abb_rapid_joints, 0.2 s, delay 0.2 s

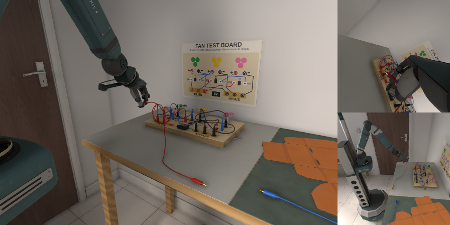R joints 9 21 127 -19 -20, 589 -83 142, 22 -24 -94, 97 12 20, 0, tips 20 37 106, 19 56 108, 6 45 63. Torso joints 597. Base. Camera -124 -415 364, 90 30 -31, 31 -95 -3
MoveAbsJ [9.2,21.5,126.6,-18.6,-20.0], vmax, fine, tool0;
g_MoveTo 0.0;
Set_thumb [19.7,37.0,105.8];
Set_index [18.8,56.0,107.7];
Set_middle [6.5,45.4,62.7];
Set_torso [596.5];
Set_base [0.0,0.0,0.0];

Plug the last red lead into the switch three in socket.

MoveAbsJ [15.9,29.1,115.1,-17.9,-34.3], vmax, fine, tool0;
Set_thumb [21.9,49.0,98.9];
Set_index [21.4,43.0,99.0];
Set_middle [6.5,45.5,62.7];
Set_base [0.1,0.0,0.0];
